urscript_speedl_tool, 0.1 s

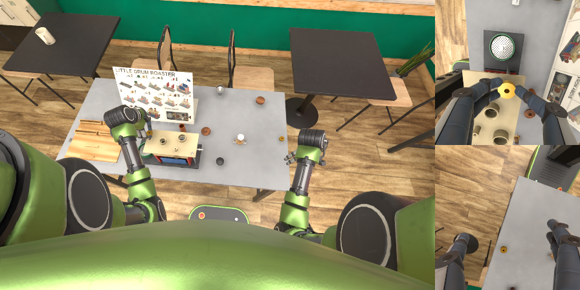R 393 794 295, 0 100 0, -95 0 -30, 126, tips 0 -75 146, 12 74 147, -12 74 147. L -327 766 405, 2 100 -3, 10 3 99, 20, tips 0 20 145, 12 -16 146, -12 -18 147. Base. Camera 957, 0 91 41, 100 0 0

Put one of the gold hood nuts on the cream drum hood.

speedl(in_tool([0.000, 0.000, 0.000, 0.00, 0.00, 0.00]), a=5) # right
rq_move(0) # right
set_thumb([0.000, 0.000, 0.000]) # right
set_index([0.000, 0.000, 0.000]) # right
set_middle([0.000, 0.000, 0.000]) # right
speedl(in_tool([-0.002, -0.009, 0.022, 0.00, 0.00, 0.00]), a=5) # left
rq_move(244) # left
set_thumb([0.000, 0.000, 0.000]) # left
set_index([0.000, 0.000, 0.000]) # left
set_middle([0.000, 0.000, 0.000]) # left
set_base([0.000, 0.000, 0.00])
